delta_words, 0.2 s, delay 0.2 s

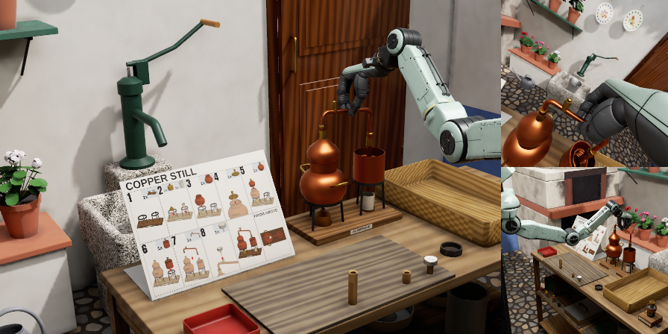R 261 514 1862, -20 98 9, -49 -17 86, 6, tips 19 43 148, 31 68 150, 9 68 150, -13 51 68. Base. Camera 1706, -1 34 94, 100 3 0

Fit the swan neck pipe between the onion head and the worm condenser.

R down 10 tipaway 0 close 6t503526490i497488495m499487494r500500500 B500500500
